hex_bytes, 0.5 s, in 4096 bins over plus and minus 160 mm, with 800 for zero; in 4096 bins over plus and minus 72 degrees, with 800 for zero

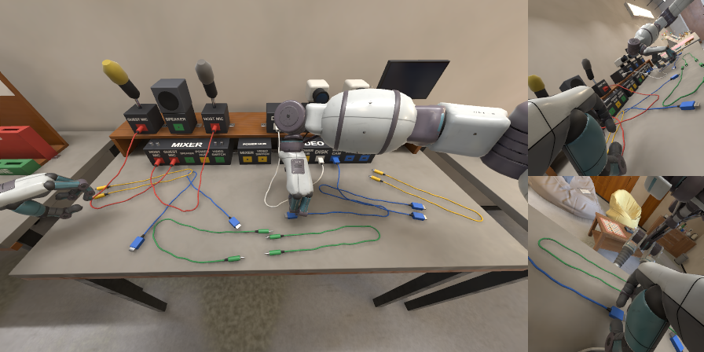R 96 446 323, -2 100 0, 3 0 -100, 12, tips 24 35 133, 26 81 135, 8 54 93. L -510 413 303, 39 86 32, -68 50 -54, 9, tips 24 -37 133, 26 -79 136, 8 -54 93. Base. Head 0 45. Camera 480, 0 71 71, 100 0 0

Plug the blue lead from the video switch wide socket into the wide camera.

8798EC90C7FE8007F5E5C800800800800800800800800800800800800800800800ECD800800800800800800800800800800800800800800
